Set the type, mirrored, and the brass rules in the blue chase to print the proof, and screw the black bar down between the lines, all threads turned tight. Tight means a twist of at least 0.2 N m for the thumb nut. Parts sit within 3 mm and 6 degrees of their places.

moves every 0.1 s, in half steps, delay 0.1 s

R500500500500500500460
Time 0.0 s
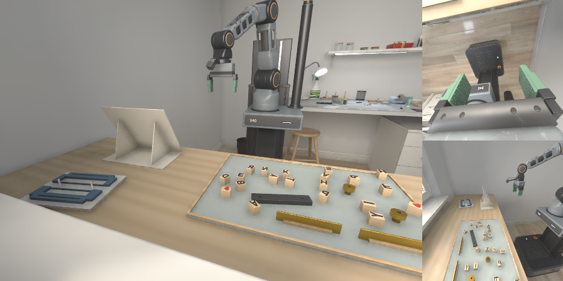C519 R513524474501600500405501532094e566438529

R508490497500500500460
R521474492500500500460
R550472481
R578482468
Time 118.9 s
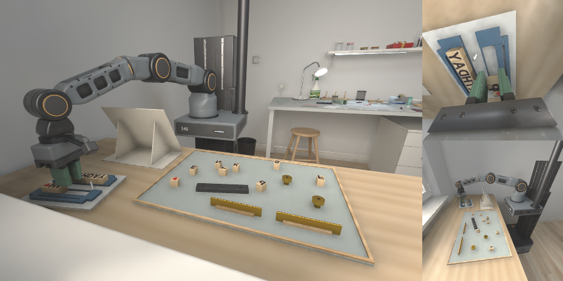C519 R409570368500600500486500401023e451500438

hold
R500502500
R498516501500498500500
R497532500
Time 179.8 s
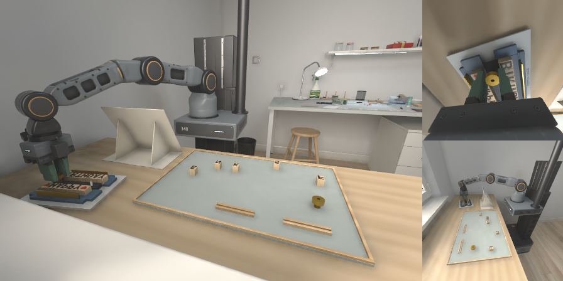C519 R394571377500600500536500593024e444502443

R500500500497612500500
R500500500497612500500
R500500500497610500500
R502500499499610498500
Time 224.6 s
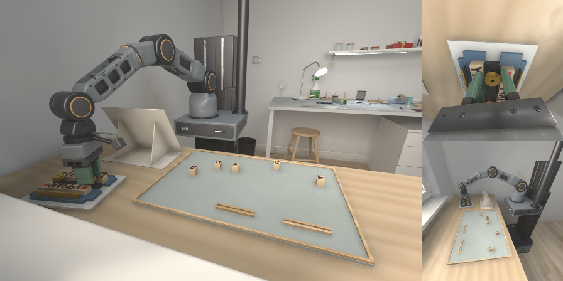C519 R419572373501600500530500405032e456485441

R500500500500438500500
R500500500500480500500
hold
hold
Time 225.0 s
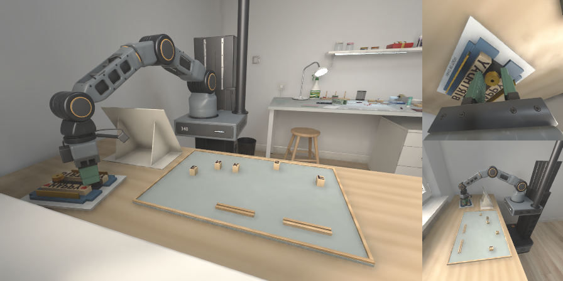C519 R419572373501600500564499423026e456485441

hold
R500498500500508500500
R500498500500546500500
R500500500500588500500
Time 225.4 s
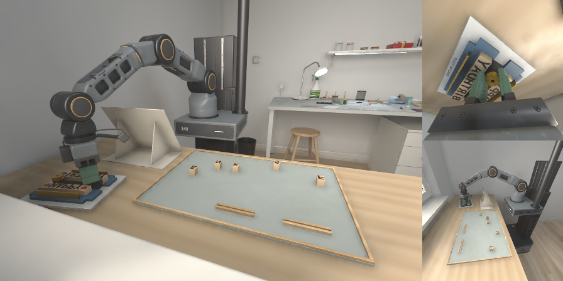C519 R419572373501600500562499421024e456485441

R500500500500608500500
R500498500500610500500
R500498500499610498500
R500500500499612498500
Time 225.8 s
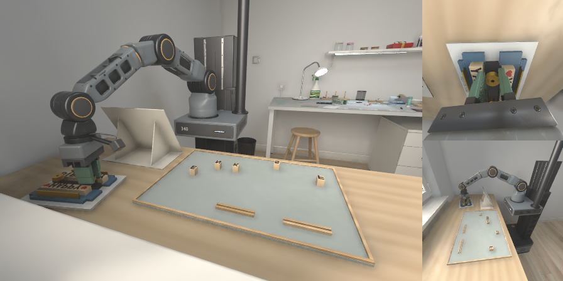C519 R419572373500600500482500402024e456485441

R500500500499612498500
R500500500499610498500
R500500500499610498500
R500498500499612498500
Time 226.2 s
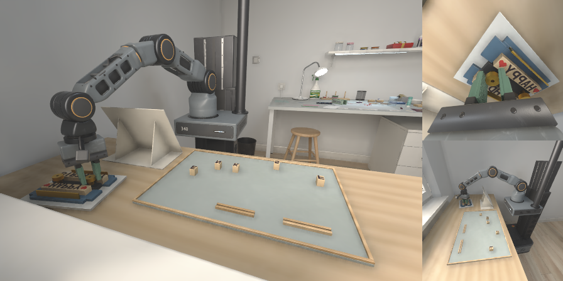C519 R419572373500600500414500449024e456485441

R500498500499610498500
R500500500499610498500
R500500500499610498500
R500500500499610498500
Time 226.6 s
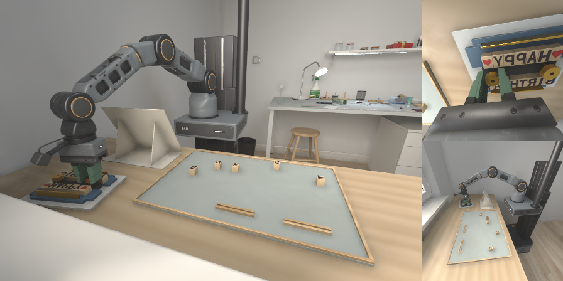C519 R419572373500600500405500531024e456485440

R500500500499610498500
R500498500499612498500
R500498500499612498500
R500500500497610500500
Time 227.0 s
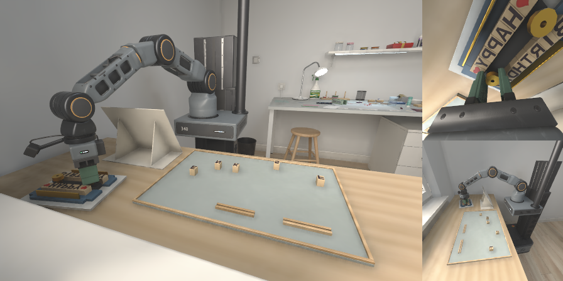C519 R419572373500600501450500587024e456486440

R500500500497610500500
R500500500499610498500
R500500500499610498500
R500498500497612500500
